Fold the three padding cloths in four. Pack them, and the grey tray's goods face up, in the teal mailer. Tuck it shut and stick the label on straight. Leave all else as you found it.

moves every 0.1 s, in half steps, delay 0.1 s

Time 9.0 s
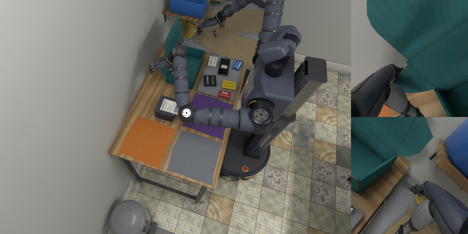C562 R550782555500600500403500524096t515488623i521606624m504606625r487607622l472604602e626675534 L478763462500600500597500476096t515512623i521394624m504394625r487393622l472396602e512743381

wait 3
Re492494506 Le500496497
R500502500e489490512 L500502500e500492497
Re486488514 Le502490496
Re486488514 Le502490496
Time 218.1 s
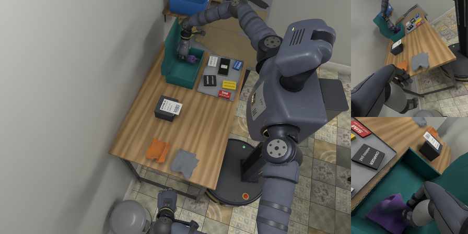C562 R513788508508597524469525408000t516531624i518546624m503546625r488547622l473549610e576692502 L494757281499600500493500400038t515480625i521427625m504427626r487427621l472424609e562694233

R489528465
R487526463
R489526465
R491524468
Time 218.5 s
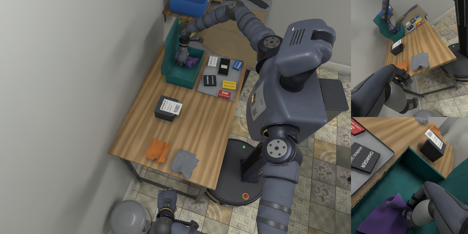C562 R510794500508597524469525408000t516531624i518546624m503546625r488547622l473549610e572694501 L494757281499600500493500400038t515480625i521427625m504427626r487427621l472424609e562694233

R490520472
R492514478
R496510485
hold
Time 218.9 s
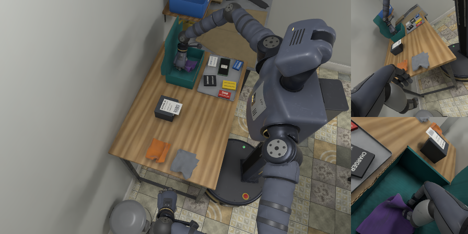C562 R509798494508597524469525408000t516531624i518546624m503546625r488547622l473549610e570696500 L494757281499600500493500400038t515480625i521427625m504427626r487427621l472424609e562694233

R499502498
R500500500
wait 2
Rt501514495i501496498m501502499r499507501l499505500
Rt500500499i503514502m500514501r499518501l497520501
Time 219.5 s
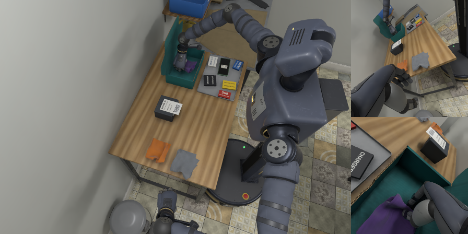C562 R508798494508597524469525408000t516531624i519546624m504547625r487548622l473550610e569696500 L494757281499600500493500400038t515480625i521427625m504427626r487427621l472424609e562694233

Rt499490500i502524502m500525501r500525500l499522501
Rt499485501i502526500r500520500l500519499
Rt499488501i501517499r501510499l502510499
Rt500495501m500506500r501504499l501506499
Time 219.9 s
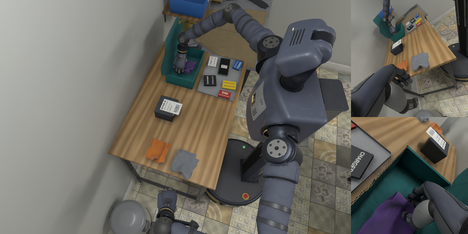C562 R508798494508597524469525408034t515522624i521570626m504570626r487573623l471572610e569696500 L494757281499600500493500400038t515480625i521427625m504427626r487427621l472424609e562694233

hold
hold
hold
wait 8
R500486500m500501500r500501500l500501500
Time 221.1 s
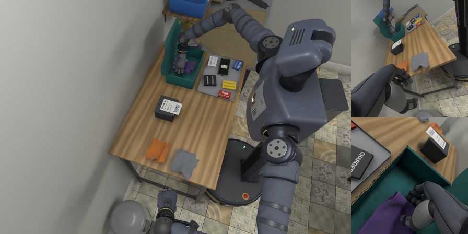C562 R508798494508597524469525408040t515519625i521574625m504574626r488575622l472576609e569696500 L494757281499600500493500400038t515480625i521427625m504427626r487427621l472424609e562694233

R500468500498500501500e511478507
R500448500496500501500
R502436499494500502500
R502432496493500504500
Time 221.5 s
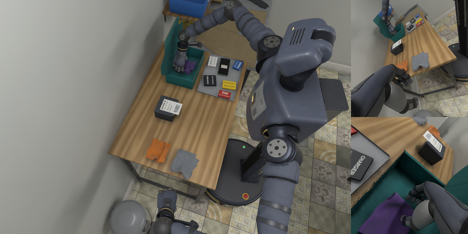C562 R508790494507597522469523408041t515519625i521574625m504575626r488576622l472577609e574691502 L494757281499600500493500400038t515480625i521427625m504427626r487427621l472424609e562693233

R502432493491500502500
R501432489493500501500
R500434484493500501500
R500446484493500501500
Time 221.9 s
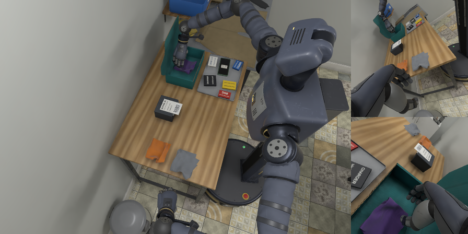C562 R508774491505599516469517407041t515519625i521574625m504575626r488576622l472577609e580687504 L494757281499600500493500400038t515480625i521427625m504427626r487427621l472424609e562693233

R501462489
R499480493497498500500
R500494497
R500500500
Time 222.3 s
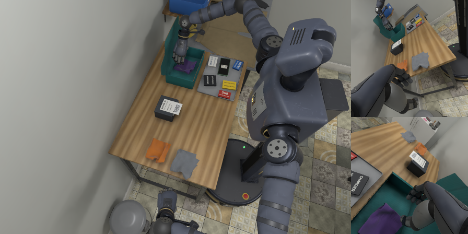C562 R508768490505599514470515406041t515519625i521574625m504575626r488576622l472577609e582686504 L494757281499600500493500400038t515480625i521427625m504427626r487427621l472424609e562693233

hold
R500500497
R500496487
R498492473498500501500
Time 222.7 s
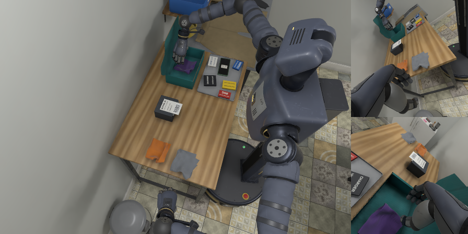C562 R508768489505599514470515406041t515519625i521574625m504575626r488576622l472577609e582686504 L494757281499600500493500400038t515480625i521427625m504427626r487427621l472424609e562693233

R494484455
R492480438496500501500e496490501
R491478424496500501500e492486499
R489476415496500501500
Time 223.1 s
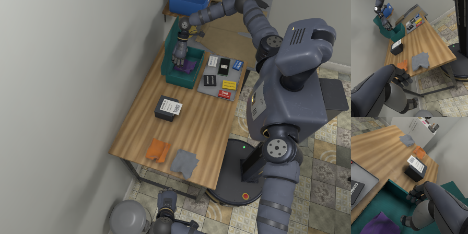C562 R507765478504599512469512406041t515519625i521574625m504575626r488576622l472577609e581684504 L495757281499600500493500400038t515480625i521427625m504427626r487427621l472424609e562694233

R487478411496498501500
R486482412494498502500
R486488412494500502500
R483492412494500502500
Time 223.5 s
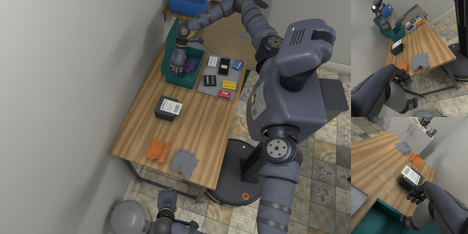C562 R503760457502600508470509405041t515519625i521574625m504575626r488576622l472577609e576684503 L494757281499600500493500400038t515480625i521427625m504427626r487427621l472424609e562694233

R480494412e451494486
R480498412497498500500e443492480
R477502412e440494475
R476504410e440496472
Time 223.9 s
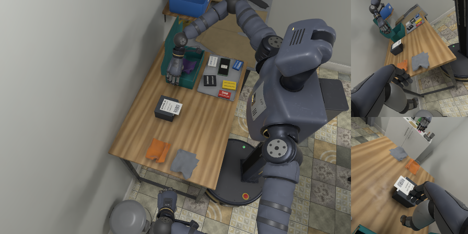C562 R500760440502600506471507405041t515519625i521574625m504575626r488576622l472577609e564683498 L494757281499600500493500400038t515480625i521427625m504427626r487427621l472424609e562694233

R476504410498500501500e439498468
R476504410e438500464
R477506412498500501500e435502458
R476508410e436500452
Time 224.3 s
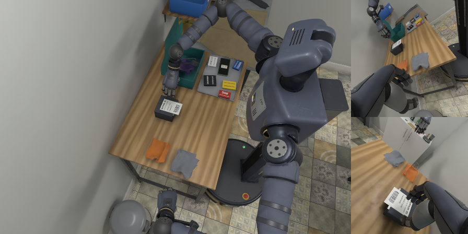C562 R494761421502600506471506405041t515519625i521574625m504575626r488576622l472577609e550683490 L494757281499600500493500400038t515480625i521427625m504427626r487427621l472424609e562694233

R476510410498498501500e436502449
R475510411e439502444
R474510414497500503500e442502441
R477512414e445502439
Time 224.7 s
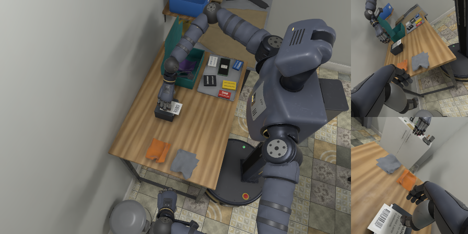C562 R488763399501600505472505404041t515519625i521574625m504575626r488576622l472577609e537683478 L494757281499600500493500400038t515480625i521427625m504427626r487427621l472424609e562694233

R477512414e449506436
R474512414498498501500e453512432 Le498504501
R473514415e458516428
R472518414497500500500e463520429
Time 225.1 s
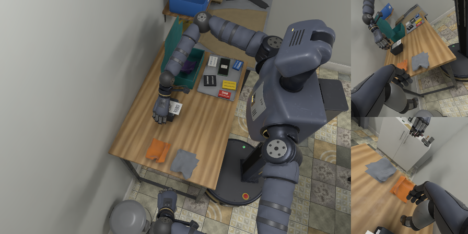C562 R482766381501600504472504404041t515519625i521574625m504575626r488576622l472577609e526685463 L494757281499600500493500400038t515480625i521427625m504427626r487427621l472424609e562694233

R472526411496500501500e467526423
R469530411
R466532411
R470544415498500501500
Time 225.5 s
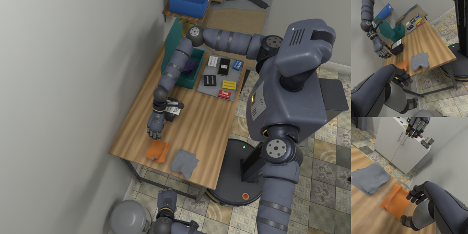C562 R475773362501600502472502404041t515519625i521574625m504575626r488576622l472577609e519693445 L494757281499600500493500400038t515480625i521427625m504427626r487427621l472424609e562694233

R472548424497502503500
R474552435
R480558452497500503500e504552431
R487564463
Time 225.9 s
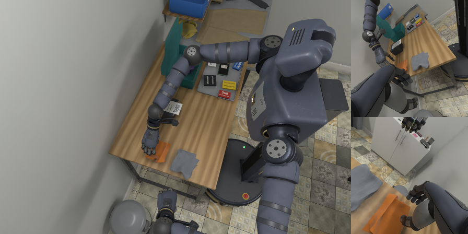C562 R470782348501600501472501404041t515519625i521574625m504575626r488576622l472577609e519705428 L494757281499600500493500400038t515480625i521427625m504427626r487427621l472424609e562694233

R491568477e521566451
R494568484e529572457
R498558494e527558467
R500540497e519540476
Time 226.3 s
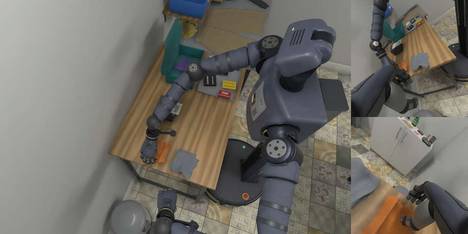C562 R468796343500600500472500404041t515519625i521574625m504575626r488576622l472577609e524718418 L494757281499600500493500400038t515480625i521427625m504427626r487427621l472424609e562694233

R499520498
hold
Rt500499500
R500500503
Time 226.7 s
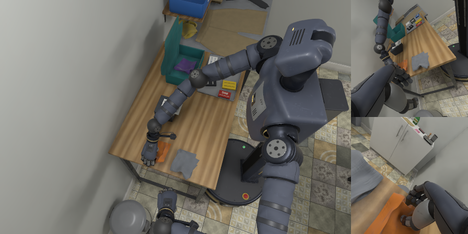C562 R468800343500600500472500404041t515519625i521574625m504575626r488576622l472577609e525721416 L494757281499600500493500400038t515480625i521427625m504427626r487427621l472424609e562694233

hold
hold
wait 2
R501502504
R502502509
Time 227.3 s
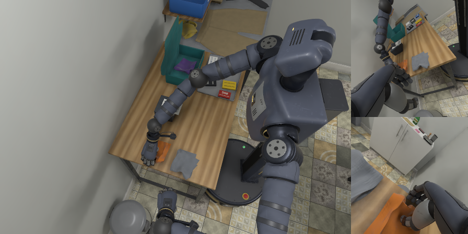C562 R468801344500600500472500404041t515518625i521574625m504575626r488576622l472577609e525721417 L494757280499600500493500400038t515480625i521427625m504427626r487427621l472424609e562694233

hold
hold
R500500500
hold
Rt500500499i500501500
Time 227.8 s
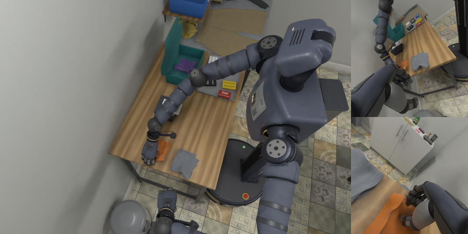C562 R468801344500600500472500404041t515518625i521574625m504575626r488576622l472577609e525721418 L494757281499600500493500400038t515480625i521427625m504427626r487427621l472424609e562694233

R501504502
R501506502
R500506500
R500508500t500500501
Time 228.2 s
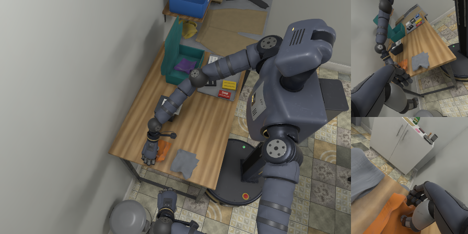C562 R468801344500600500472500404042t515519624i521575625m504575626r488576622l472577609e525721417 L495757281499600500493500400038t515480625i521427625m504427626r487427621l472424609e562694233

R500508500t500500501
hold
R500510503
R500510503
hold
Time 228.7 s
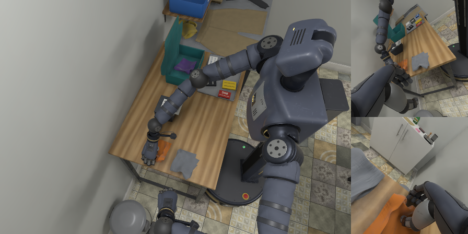C562 R468801344500600500472500404042t515518624i521575625m504575626r488576622l472577609e525721417 L495757281499600500493500400038t515480625i521427625m504427626r487427621l472424609e562694233

hold
Rt500505500i500496501m500494500r500495500l501495500
R500508503
Rt500505500i500495500m500494500r500495500l500495500
Rt500505500i500493500m500494500r500495500l500496500
Rt500505500i500493500m500494500r500495500l500495500
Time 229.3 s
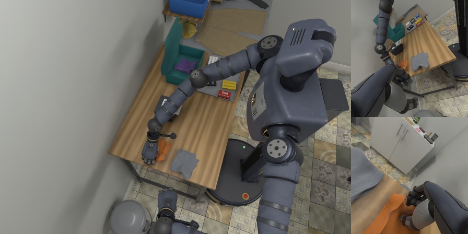C562 R468801344500600501472501404035t515519625i521570626m504568626r488570622l472572609e525721417 L495757281499600500493500400038t515480625i521427625m504427626r487427621l472424609e562694233

R500506500t500506500i500494500m500494500r500495500l500495500
Rt500502500i500493500m500494500r500495500l500495500
Ri500493500m500494500r500495500l500495500
Ri500493499m500494499r500495500l500494500
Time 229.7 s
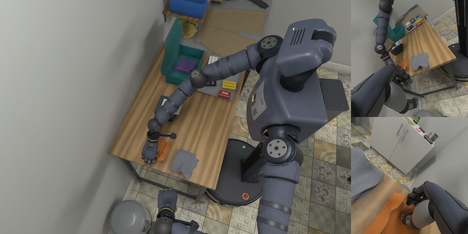C562 R468801344500600501472500404024t515521625i521560626m504560626r488563622l472565609e525721417 L495757281499600500493500400038t515480625i521427625m504427626r487427621l472424609e562694233

Ri500493499m500494499r500495500l500494500
Ri500494500m500494500r500495500l500494500
R501508502m500495500r500495500l500494500
Ri500495500m500495500r500495500l500494500
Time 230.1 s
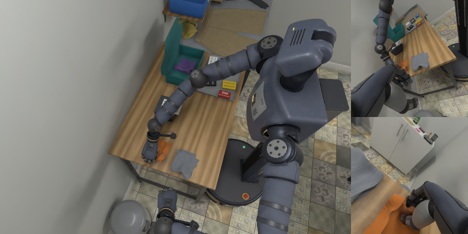C562 R468801344500600500472500404018t515520625i521554626m503553626r488557622l472558610e525721417 L495757281499600500493500400038t515480625i521427625m504427626r487427621l472424609e562694233

Ri500494499m501494500r500495500l500494500
Rt500507499i499498499m501499499r500493500l501494500
Rt501516497i499494498m500497498r500494500
Rt502525494i499491496m500496497
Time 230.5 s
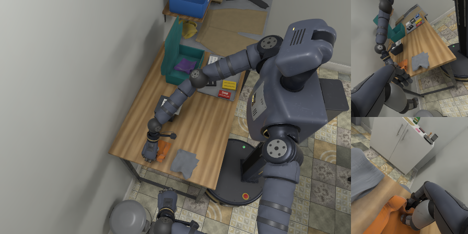C562 R468801344500600500472500404009t515524624i521546624m504549625r488549622l472550610e525721417 L495757281499600500493500400038t515480625i521427625m504427626r487427621l472424609e562694233

Rt502527492i499490495m500493497
Rt502522493m501494498
hold
Ri498488495m501494498
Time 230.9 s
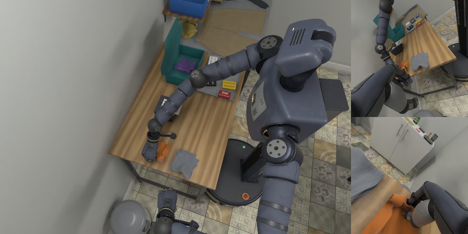C562 R468802344500600500472500404000t516533623i521547624m504547625r488548622l473549610e525722417 L495757281499600500493500400038t515480625i521427625m504427626r487427621l472424609e562694233

R501508502t502520493
Rt502521493m500493497
Rt502522493
Rt502523493
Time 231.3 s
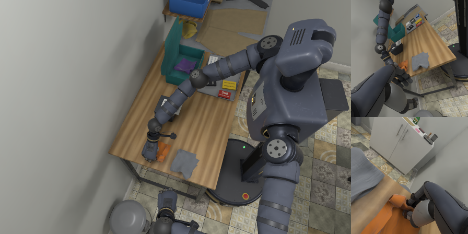C562 R468802344499600500472500404000t516532623i523546624m503547625r488548622l473549610e525722417 L495757281499600500493500400038t515480625i521427625m504427626r487427621l472424609e562694233

hold
Rt502523492
R500508503
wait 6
R500494503
